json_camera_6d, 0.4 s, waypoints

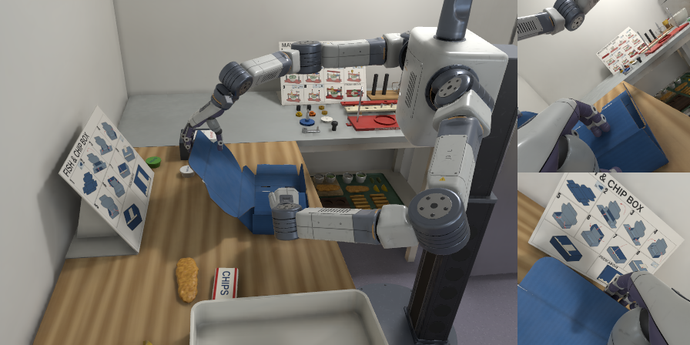R -156 -74 1264, 5 86 51, -100 3 4, 70, tips 15 4 124, 21 90 125, 5 89 125, -12 90 122, -27 92 108. L 82 113 1205, 0 48 88, -1 88 -48, 49, tips 15 -15 125, 23 -78 125, 6 -79 125, -10 -40 66, -22 -39 60. Base. Camera 797, 1 -86 -51
{"right": {"position": [-0.156, -0.074, 1.264], "rotation": [-0.021, 0.509, -0.860, -0.999, 0.033, 0.043], "gripper": 0.070, "thumb": [0.015, 0.004, 0.124], "index": [0.021, 0.090, 0.125], "middle": [0.005, 0.089, 0.125], "ring": [-0.012, 0.090, 0.122], "little": [-0.027, 0.092, 0.108]}, "left": {"position": [0.082, 0.113, 1.205], "rotation": [1.000, 0.010, -0.003, -0.010, 0.877, -0.480], "gripper": 0.049, "thumb": [0.015, -0.015, 0.125], "index": [0.023, -0.078, 0.125], "middle": [0.006, -0.079, 0.125], "ring": [-0.010, -0.040, 0.066], "little": [-0.022, -0.039, 0.060]}, "base": [0.000, 0.000, 0.000]}

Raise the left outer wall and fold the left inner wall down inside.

{"right": {"position": [-0.083, -0.093, 1.252], "rotation": [-0.019, 0.506, -0.862, -0.986, -0.151, -0.067], "gripper": 0.070, "thumb": [0.016, 0.004, 0.124], "index": [0.021, 0.090, 0.125], "middle": [0.005, 0.090, 0.125], "ring": [-0.012, 0.090, 0.122], "little": [-0.028, 0.092, 0.108]}, "left": {"position": [0.083, 0.114, 1.207], "rotation": [1.000, 0.009, -0.004, -0.010, 0.874, -0.486], "gripper": 0.048, "thumb": [0.015, -0.015, 0.125], "index": [0.024, -0.078, 0.125], "middle": [0.006, -0.080, 0.125], "ring": [-0.010, -0.040, 0.066], "little": [-0.021, -0.039, 0.060]}, "base": [0.000, 0.000, 0.000]}
